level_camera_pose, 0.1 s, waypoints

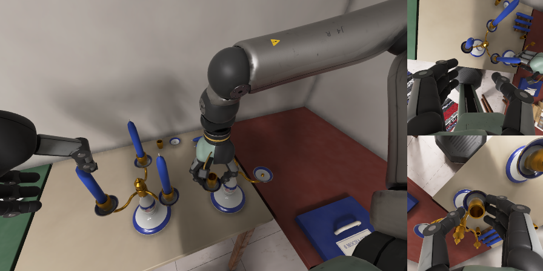R 28 411 296, -1 100 -1, -96 -1 27, 40, tips 0 -29 145, 23 28 147, 0 30 147, -23 23 146. L -214 218 155, 1 94 34, 89 -17 42, 64, tips 0 42 145, 23 -40 147, 0 -40 147, -23 -40 147. Base. Camera 619, 0 66 75, 100 0 0
R507603324499600499404499527040t500500500i500500500m500500500r500500500 L447554289501594534589483542064t500500500i500500500m500500500r500500500 B500500500

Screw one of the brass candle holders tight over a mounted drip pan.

R506603324500600499408499460039t500499500i500499500m500498500r500503500 L447554289502594534590483541064r500501500
